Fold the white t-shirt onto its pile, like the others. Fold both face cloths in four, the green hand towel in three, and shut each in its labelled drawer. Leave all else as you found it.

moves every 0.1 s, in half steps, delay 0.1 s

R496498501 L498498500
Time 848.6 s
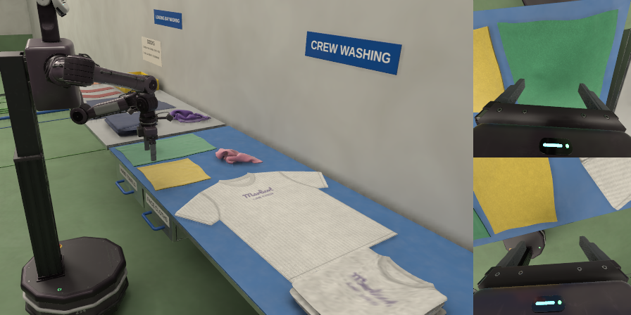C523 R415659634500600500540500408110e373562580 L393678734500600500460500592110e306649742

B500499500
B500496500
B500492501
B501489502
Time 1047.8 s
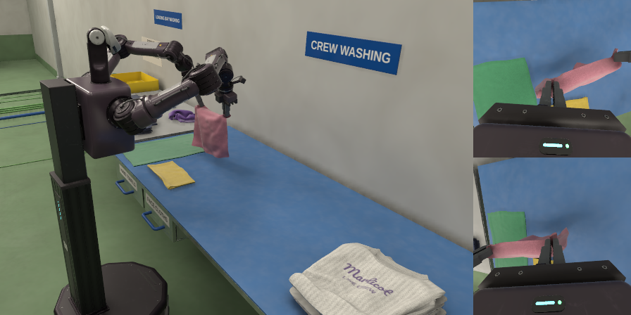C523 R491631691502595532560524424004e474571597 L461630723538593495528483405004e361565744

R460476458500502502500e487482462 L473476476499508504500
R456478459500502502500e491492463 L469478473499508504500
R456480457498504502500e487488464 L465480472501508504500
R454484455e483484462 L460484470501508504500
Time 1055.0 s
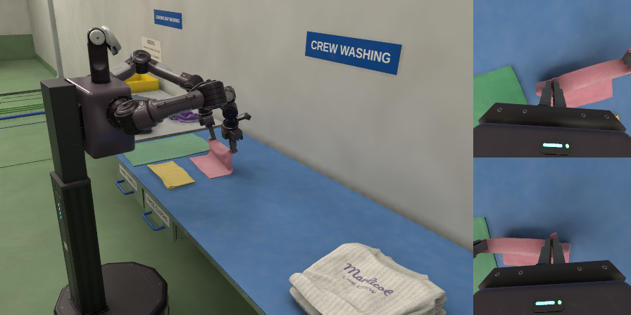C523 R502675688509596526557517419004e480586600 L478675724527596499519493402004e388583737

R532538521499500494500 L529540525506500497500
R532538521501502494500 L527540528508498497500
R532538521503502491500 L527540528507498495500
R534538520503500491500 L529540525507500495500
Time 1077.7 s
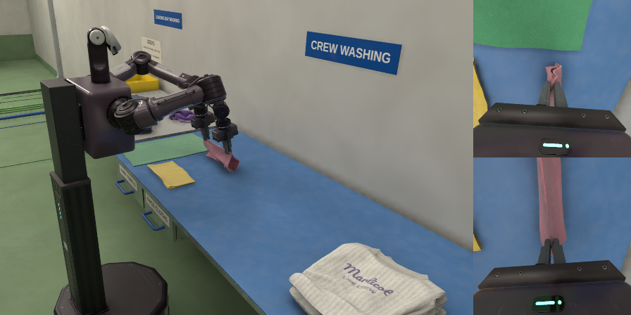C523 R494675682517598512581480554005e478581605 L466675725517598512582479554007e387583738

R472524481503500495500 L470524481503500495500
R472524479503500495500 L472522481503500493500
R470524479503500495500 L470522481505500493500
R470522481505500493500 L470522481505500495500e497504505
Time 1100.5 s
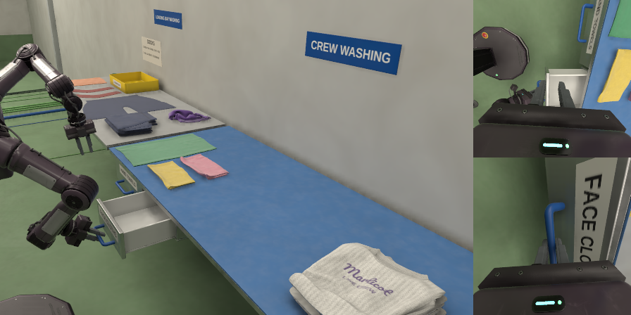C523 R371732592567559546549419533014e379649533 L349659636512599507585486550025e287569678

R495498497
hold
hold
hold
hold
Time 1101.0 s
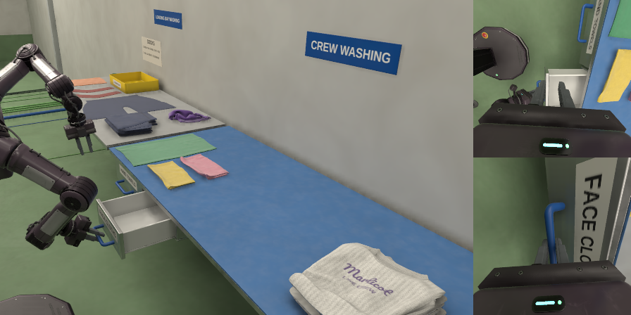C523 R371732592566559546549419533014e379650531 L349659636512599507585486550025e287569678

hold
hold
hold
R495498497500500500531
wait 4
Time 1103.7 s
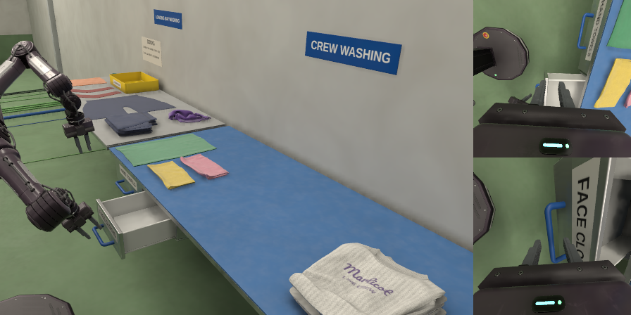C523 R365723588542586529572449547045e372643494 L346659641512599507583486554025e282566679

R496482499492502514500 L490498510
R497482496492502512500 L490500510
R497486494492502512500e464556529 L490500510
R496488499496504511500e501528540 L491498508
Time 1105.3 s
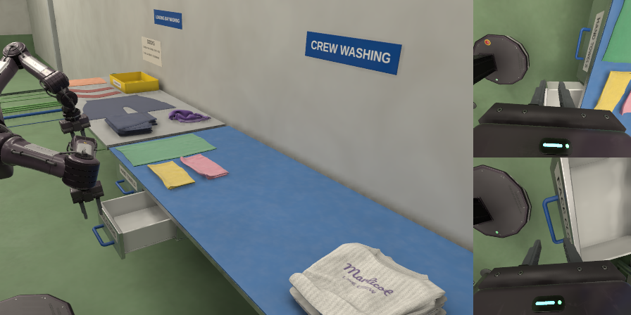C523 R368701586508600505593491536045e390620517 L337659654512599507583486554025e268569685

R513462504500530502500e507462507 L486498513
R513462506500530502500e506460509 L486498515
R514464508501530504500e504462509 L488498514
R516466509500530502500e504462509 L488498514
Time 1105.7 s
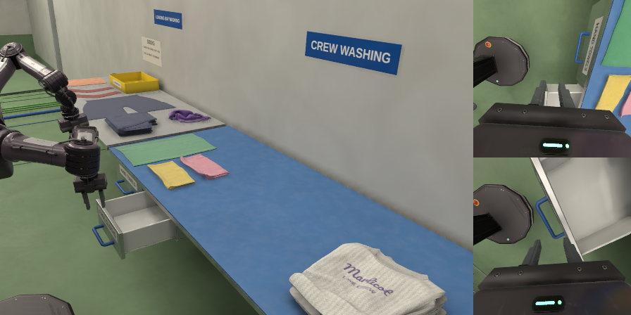C523 R371693587507600503598493516045e391613518 L335659657512599507583486554025e265569686

R516468507500528502500e503464508 L488500514
R518466509500528502500e501464508 L488500514e496500503
R518468509500530502500e500462510 L488500510e490506502
R518470509500530502500e498462511 L490498510
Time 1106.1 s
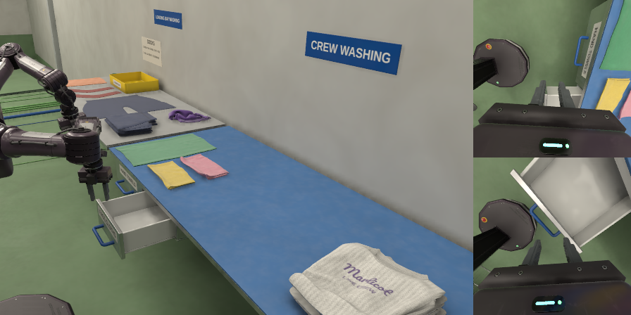C523 R375686589506600502600495493045e392604519 L333659660511599507583486554025e262570688

R520470511500530502500e497462509 L490498512
R521470513500530502500e498466511 L490498510
R522474512500528502500e496466513 L491498508
R522476512500528502500e496470513 L491498508
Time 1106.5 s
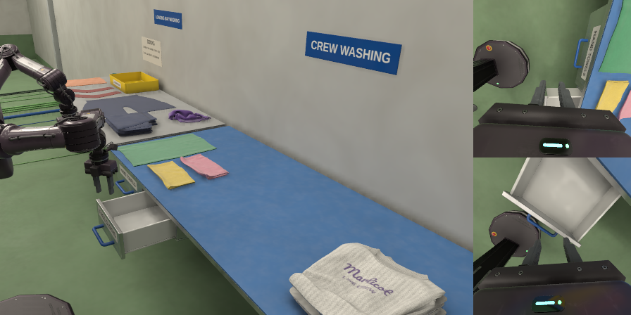C523 R381679592504600501595496468045e391594521 L331659663512599507583486554025e258571688

R522476512500530502500e495470515 L493500507
R523478514501530504500e493468519 L493500507
R525482516501530504500e493470519 L493498505502498500500
R527484516500530502500e494474521 L494498503
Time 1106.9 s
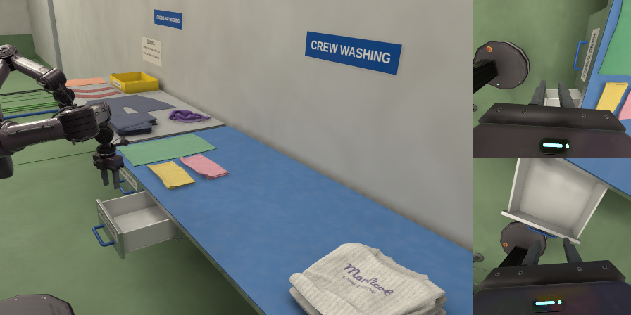C523 R386675595502600500586499449045e390589523 L330659665512599507583486554025e256572689

R527486516500528502500e494476523 L496498503500500500500
R525488516500528502500e494478523
R519492513500522500500e494482523
R514494508500514500500e497490515 L498500498
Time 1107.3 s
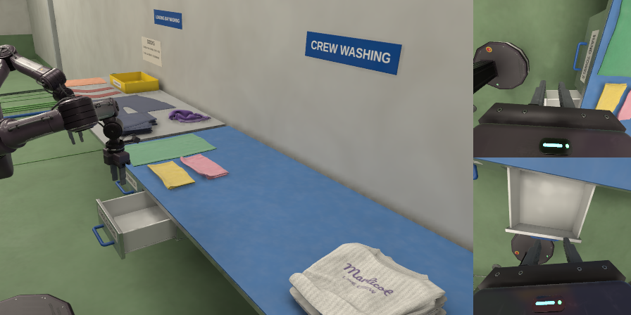C523 R392673599500600500573500431045e389583527 L329659665512599508583486555025e256572689

Re499498508
hold
hold
hold
hold
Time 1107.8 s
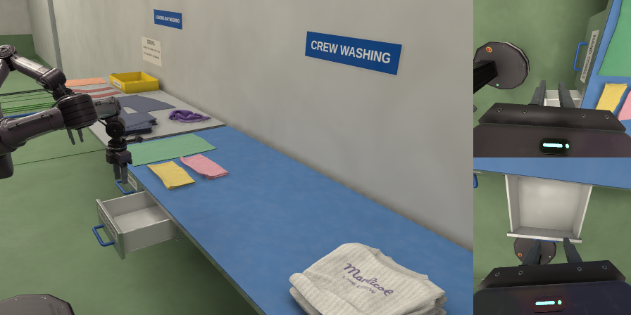C523 R393672600500600500570500429045e388581529 L329659665512599508583486555025e255572689

hold
hold
L500498498
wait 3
B502501500
B508503500
B515506500
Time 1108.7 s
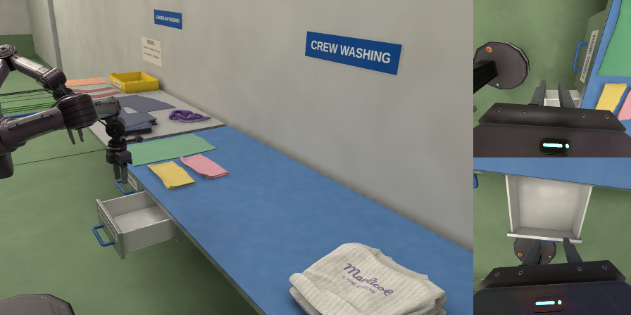C523 R393672600500600500570500429045e388581529 L330659665512599508583486555025e256572689

B523509500
B530512500
R501500504 B535514500
B540516500
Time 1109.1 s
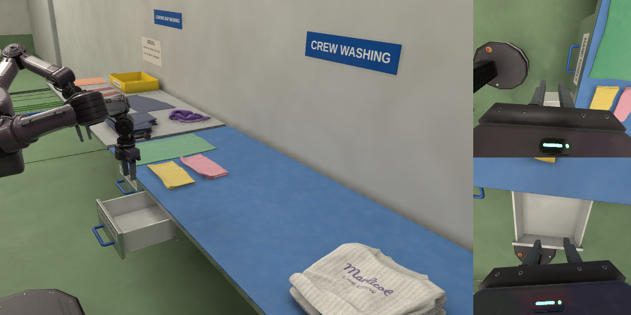C523 R402672612500600500570500429045e396581542 L338659678512599508583486555025e264572701

B543518500
B546519500
B548519500
B548519500
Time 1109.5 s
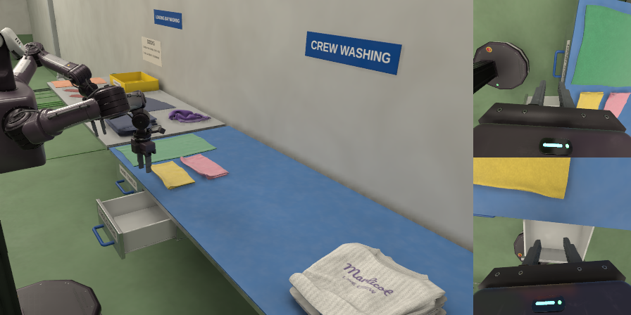C523 R414672631500600500570500429045e409581560 L350659696512599508583486555025e276572720

B547519500
B545518500
B541517500
B536515500
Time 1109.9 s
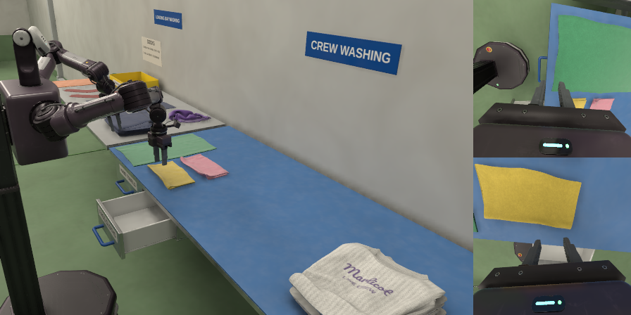C523 R425672647500600500570500429045e418581574 L361659713512599508583486555025e285572734

B531512500
B526510500
B519508500
B511504500
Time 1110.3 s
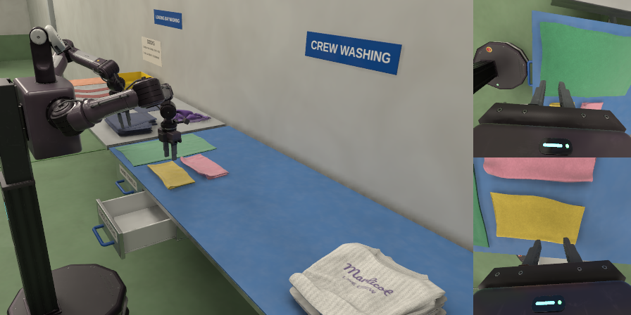C523 R432672659500600500570500429045e426581587 L368659725512599508583486555025e294572747

hold
hold
hold
hold
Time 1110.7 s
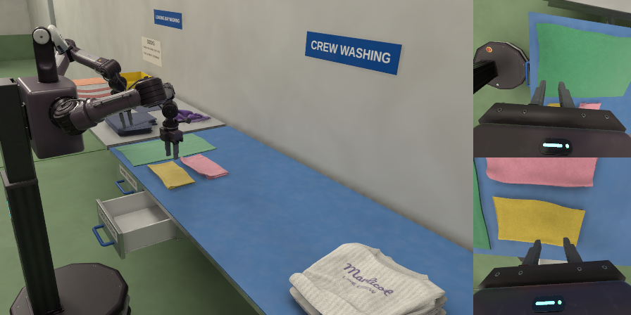C523 R433672660500600500570500429045e428581589 L369658725512599508583486555025e295572750

hold
hold
hold
hold
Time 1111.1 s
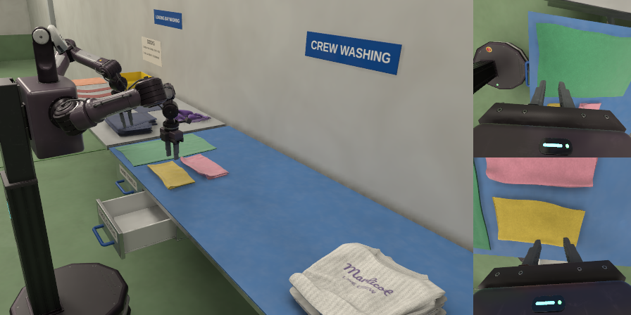C523 R433672660500600500570500429045e428581589 L370659726512599508583486555025e296572749

hold
hold
R510502510500502500505
R523504524500504500500
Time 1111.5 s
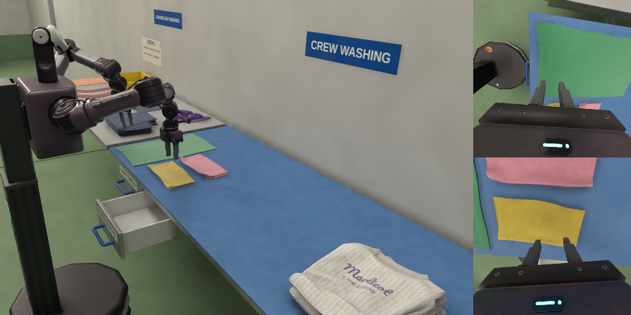C523 R434672661500600500570500428045e428581591 L369659726512599508583486555025e296572749

R531506537500506500500
R539506546500508500500
R543506549500508500500
R543506549502508500500
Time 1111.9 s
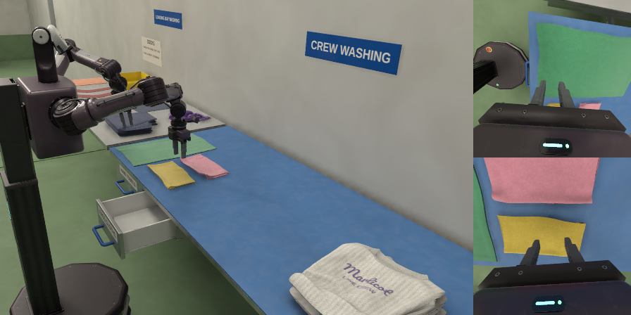C523 R442674670500600499566500425050e428583598 L369659726512599508583486555025e296572749

R543508547502510500500e489510563
R543506545502510498500
R533504537500506498500
R521504525500504500500
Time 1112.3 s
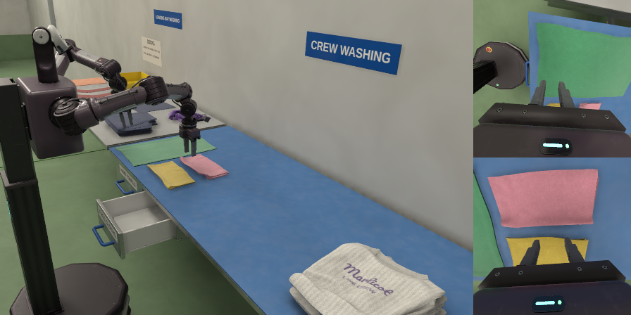C523 R452676680500600500561500421050e426585611 L369659726512599508583486555025e296572749

R510500510
hold
hold
hold
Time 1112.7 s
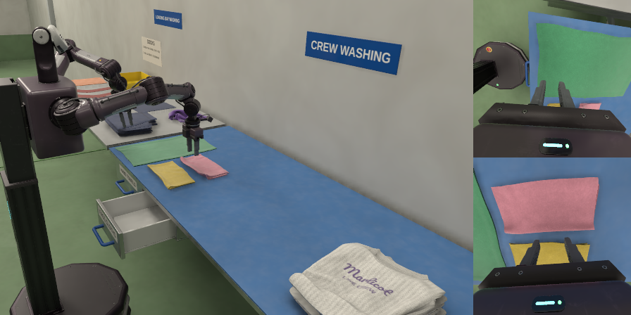C523 R454676683500600500560500420050e425587616 L369659726512599508583486555025e295572749

hold
hold
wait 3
R509506506
R522514519
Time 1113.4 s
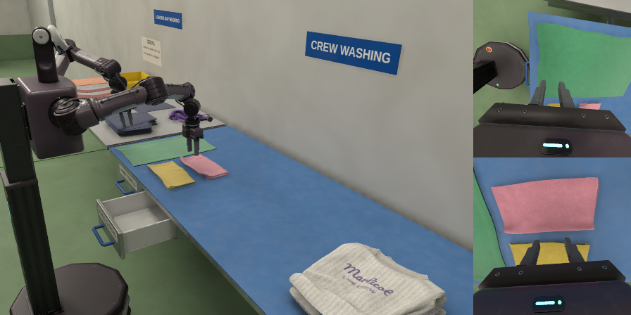C523 R454676683500600500560500420050e425587616 L369659726512599508583486555025e295572749

R531524527500502500500
R534532533
R529538527502502498500
R522542522502502498500
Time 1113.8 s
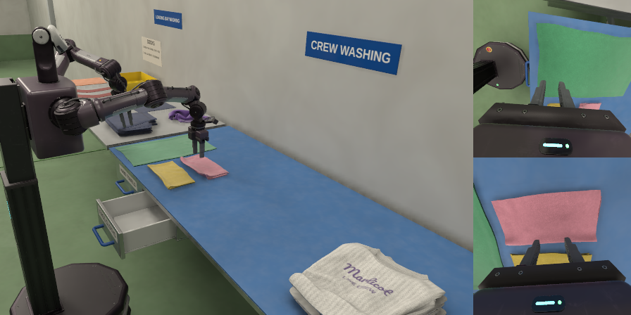C523 R461681689499600500559500419050e421593627 L369659726512599508583486555025e296572749

R517546513
R510548510
R505542505
R500530500
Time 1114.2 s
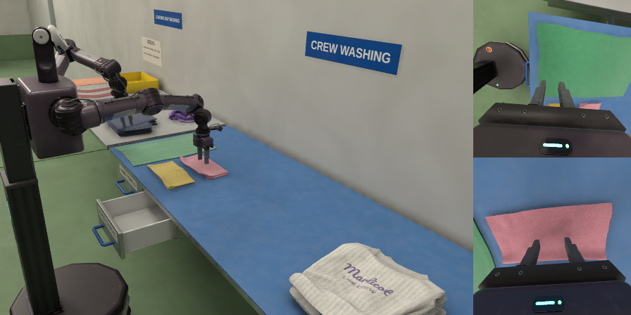C523 R465692693500600500558500419050e416604637 L369659726512599508583486555025e295572749

R499514496
hold
R497500492
hold
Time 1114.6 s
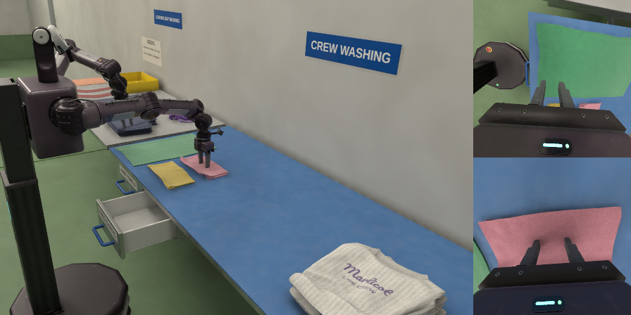C523 R466696694500600500558500419050e414608639 L369659726512599508583486555025e295572749

hold
R497502494
R497504494
R495506495
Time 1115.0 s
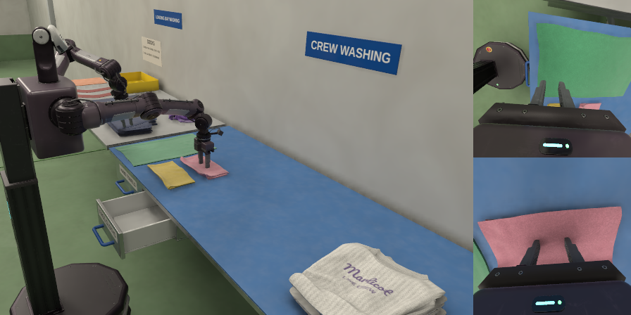C523 R466697694500600500558500419050e414608640 L369659726512599508583486555025e295572749

R495506495
R497506494
hold
R495506495
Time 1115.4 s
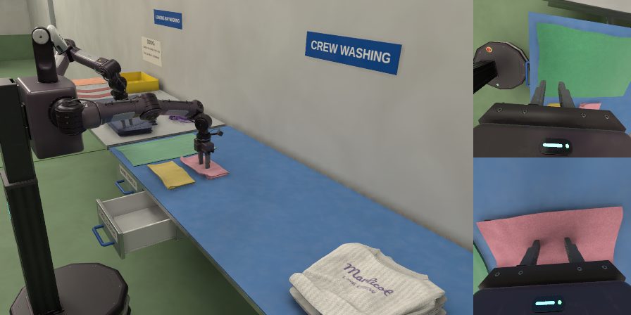C523 R466697694500600500558500419049e414609640 L369659726512599508583486555025e296572749

hold
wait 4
R497508494
hold
hold
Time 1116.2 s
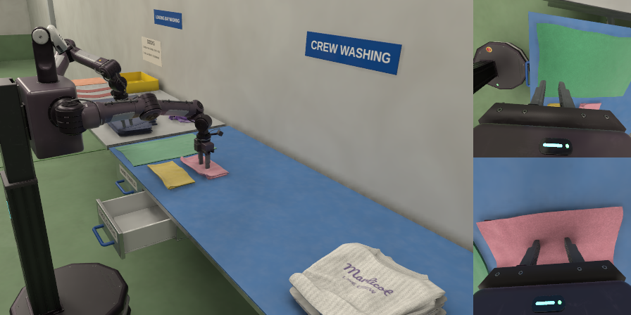C523 R466697694500600500558500419049e413609640 L369659726512599508583486555025e296572749

hold
R495508495500500500490
R495506495500500500490
R497506494500500500490
R497508494
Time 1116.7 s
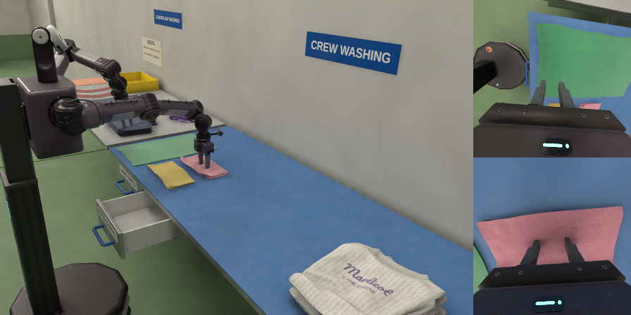C523 R466697694501600500558500419049e414609640 L369659726512599508583486555025e296572749

hold
R495508493500500502490
R495508493500500502490
R495508495500500500490
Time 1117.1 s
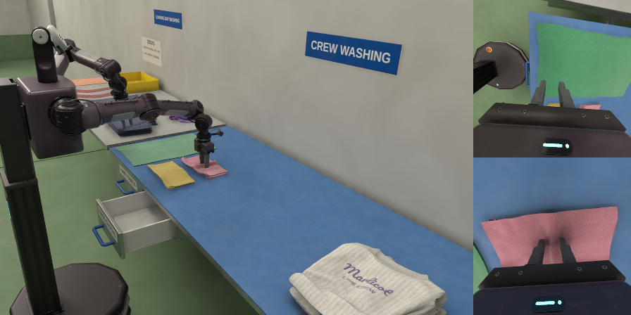C523 R466697694500600500558500418030e413609640 L369659726512599508583486555025e296572749

R495508493500500500490
R495506493500500500490
R495506493500500500490
R495508495500498502493
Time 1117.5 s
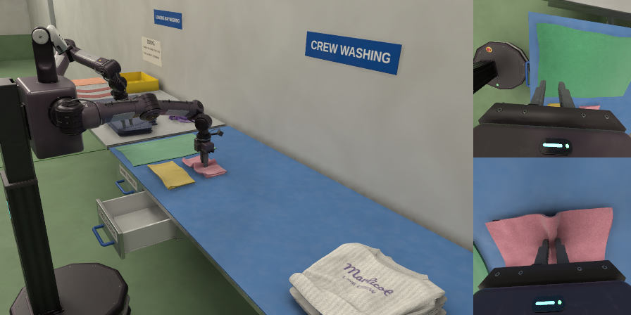C523 R466697694501600500558500418013e414609640 L369659726512599508583486555025e296572749

R495506495500498502493
R493506495500500500495
R493506495500500500495
R495506495500500500495
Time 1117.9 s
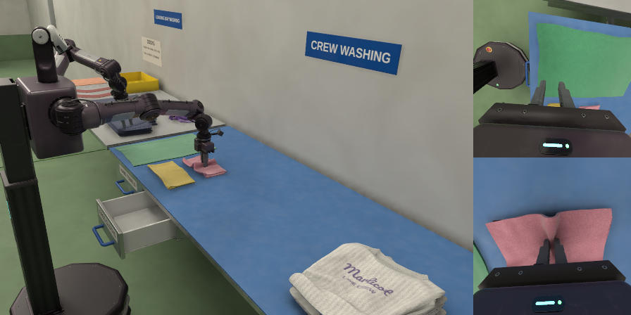C523 R466697694500600500558500419009e414609640 L369659726512599508583486555025e296572749

R495508495
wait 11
R493494495
R493480493
R492464491
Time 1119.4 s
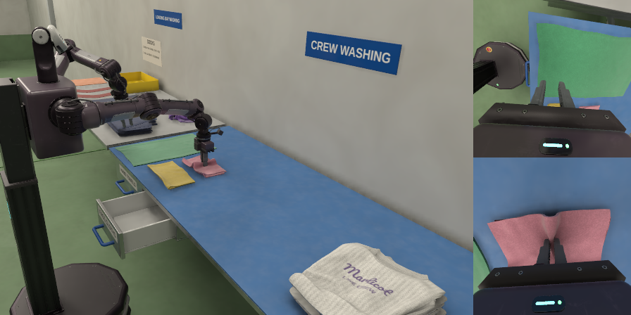C523 R466695694501600500558500419008e414608639 L369659726512599508583486555025e296572749

R492450491500500502500
R490444490
R488448488
R487452486
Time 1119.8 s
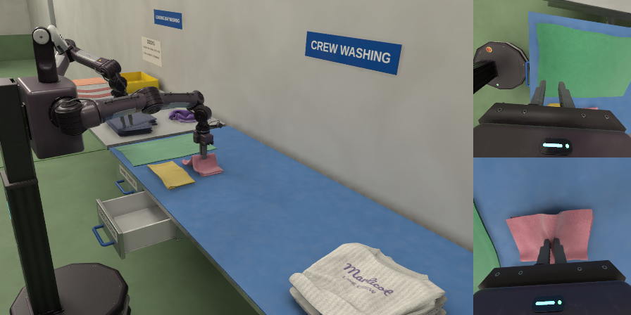C523 R464685693500600501558500419008e417601636 L369659726512599508583486555025e295572749

R487454484
R484454478
R481454475498502500500
R481456471e507460470
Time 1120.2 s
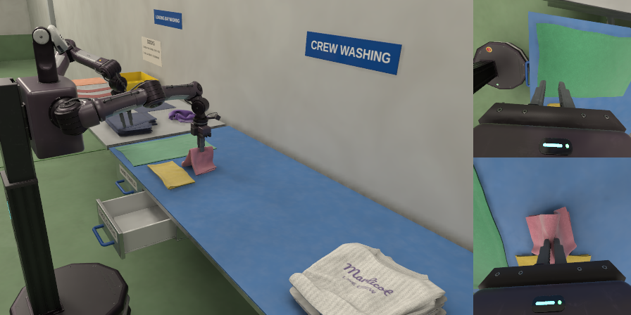C523 R461674690500600500558500418008e421591628 L369659726512599508583486555025e295572749

R478456469e506454464
R476458466e506458462
R475462464e503460461
R480470469e501470469
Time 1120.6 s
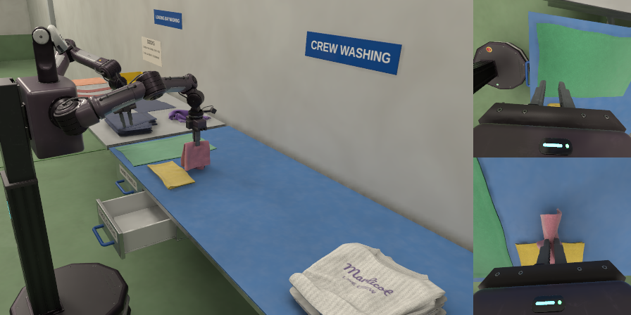C523 R457666684500600500557500418008e422582620 L369659726512599508583486555025e295572749

R486480478
R492490489500502500500
R495496497
hold
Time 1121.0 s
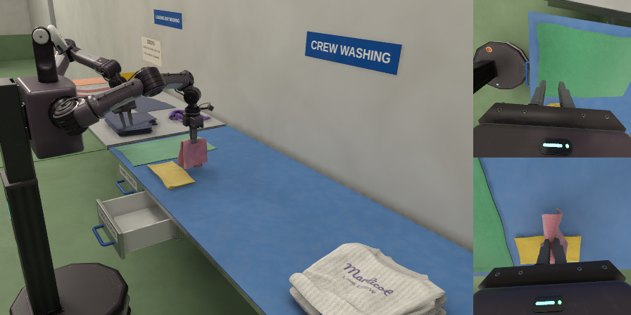C523 R455662680500600500557500418008e423578614 L369659726512599508583486555025e296572749

hold
hold
hold
hold
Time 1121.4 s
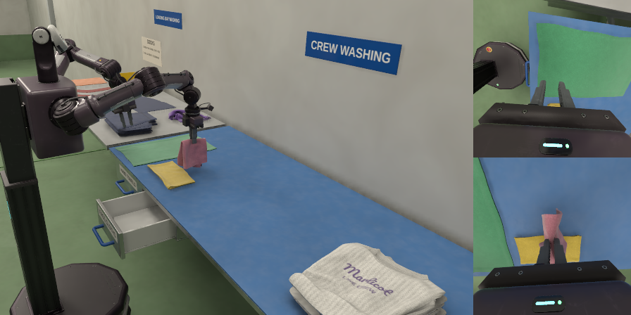C523 R455662680500600500557500418008e423578613 L369659726512599508583486555025e296572749

hold
hold
hold
hold
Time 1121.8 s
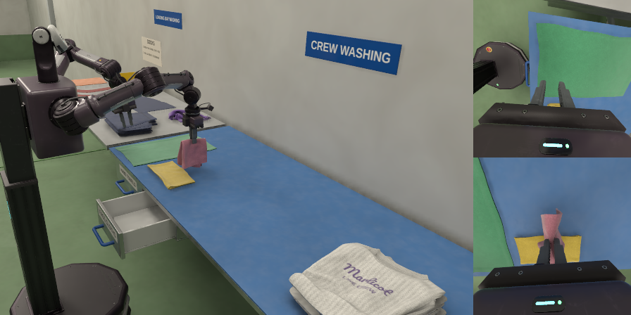C523 R455662680500600500557500418008e423578613 L369659726512599508583486555025e296572749

hold
hold
hold
B496500500
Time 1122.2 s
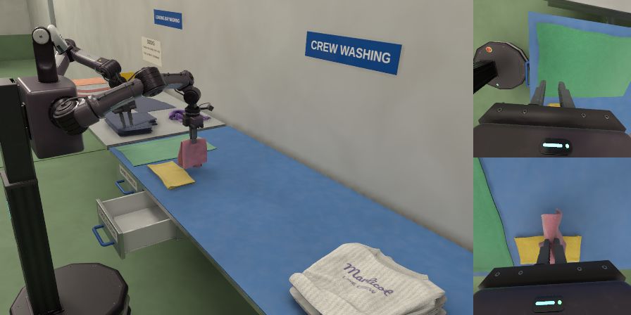C523 R455662680500600500557500418008e423578613 L369659726512599508583486555025e296572749

B483500500
B468500500
B457500500
B453500500
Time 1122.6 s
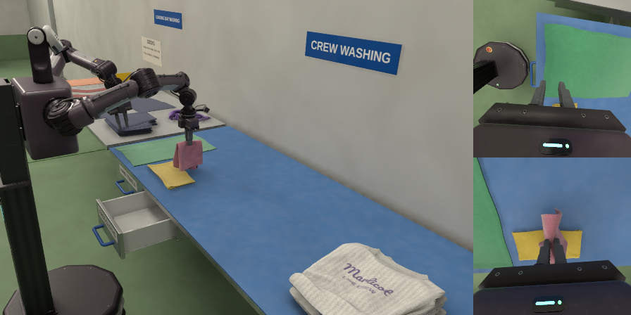C523 R448663675500600500557500418008e417577609 L362659721511599507583487555025e289572745

B458500500
B472500500
R511510506498500502500 B489500500
hold
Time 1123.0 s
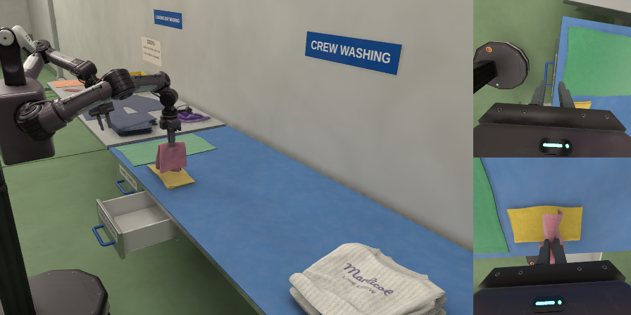C523 R432661665501600500557500418008e402578599 L347658710512599508582485555025e275572735

hold
hold
hold
hold
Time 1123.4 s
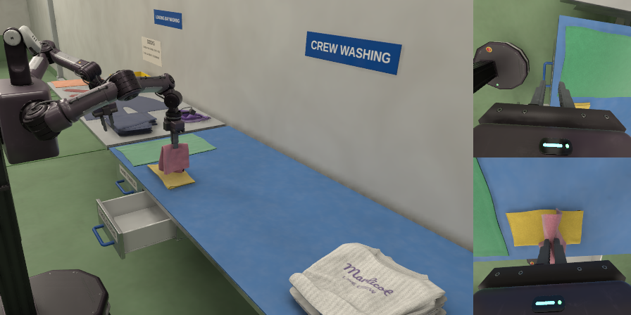C523 R435663667499600499557500418008e402578600 L350659712511599508583486555025e275572735

hold
hold
hold
hold
